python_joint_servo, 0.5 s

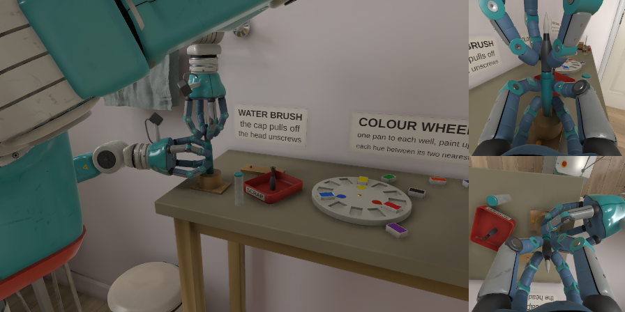R joints 107 48 -96 98 111 -74 9, 458 -133 992, -2 0 -100, 54 84 -1, 19, tips 0 -16 123, 16 0 123, 0 16 123, -16 0 124. L joints 28 7 -45 98 -147 20 -54, 456 -130 934, 50 -87 -1, -61 -36 71, 20, tips 0 16 122, 17 0 122, 0 -17 122, -17 0 121. Torso joints 424. Base. Camera -84 -558 1187, 78 51 -35, 54 -84 -3
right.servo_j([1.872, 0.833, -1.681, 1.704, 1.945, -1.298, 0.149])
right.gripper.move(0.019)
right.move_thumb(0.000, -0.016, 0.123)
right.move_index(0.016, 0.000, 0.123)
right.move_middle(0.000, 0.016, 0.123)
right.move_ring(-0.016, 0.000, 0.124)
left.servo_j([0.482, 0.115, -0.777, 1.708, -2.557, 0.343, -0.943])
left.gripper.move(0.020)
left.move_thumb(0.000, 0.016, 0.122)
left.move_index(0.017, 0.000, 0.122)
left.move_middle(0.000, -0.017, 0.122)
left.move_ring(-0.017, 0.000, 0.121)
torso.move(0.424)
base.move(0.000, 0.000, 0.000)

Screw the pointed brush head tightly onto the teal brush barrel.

right.servo_j([1.786, 0.831, -1.557, 1.704, 1.866, -1.389, -0.911])
left.servo_j([0.482, 0.114, -0.777, 1.706, -2.557, 0.343, -0.943])
left.gripper.move(0.005)
left.move_thumb(0.002, -0.003, 0.111)
left.move_index(-0.009, 0.006, 0.106)
left.move_middle(0.009, 0.002, 0.111)
left.move_ring(0.002, 0.006, 0.111)
